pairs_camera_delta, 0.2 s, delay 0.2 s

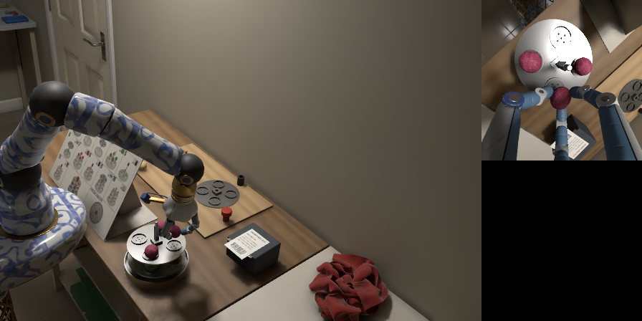R -180 189 1265, -23 67 70, 52 -53 67, 30, tips 0 -24 146, 19 12 146, -20 11 146. Base. Camera 1861, 9 -84 -53

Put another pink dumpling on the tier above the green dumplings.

position x=-1 y=+9 z=+5 rotation rx=-0.1 ry=+0.0 rz=+0.0 grip=-15 thumb thumb_x=+0 thumb_y=+4 thumb_z=-1 index index_x=-7 index_y=-4 index_z=-3 middle middle_x=+7 middle_y=-3 middle_z=-3 | base forward=+0 left=+0 turn_left=+0.0
